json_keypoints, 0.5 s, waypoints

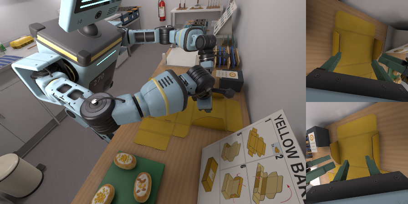R 685 -70 103, 23 46 -86, 14 -89 -43, 50. L 682 55 106, 24 -46 -85, -12 -89 45, 92. Base. Camera 645 -554 533, -31 68 -67, 94 33 -9
{"right": {"points": [656.7, -125.3, 205.7, 679.8, -39.5, 117.8, 689.7, -101.5, 87.6]}, "left": {"points": [652.7, 110.4, 207.8, 675.2, 5.3, 130.6, 688.3, 104.1, 80.5]}, "base": [0.0, 0.0, 0.000]}

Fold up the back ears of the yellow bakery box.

{"right": {"points": [577.4, -170.0, 200.5, 583.4, -89.4, 93.4, 586.7, -207.4, 72.0]}, "left": {"points": [573.8, 148.6, 203.0, 582.1, 66.6, 97.1, 582.4, 184.3, 73.9]}, "base": [-0.5, 0.0, 0.000]}
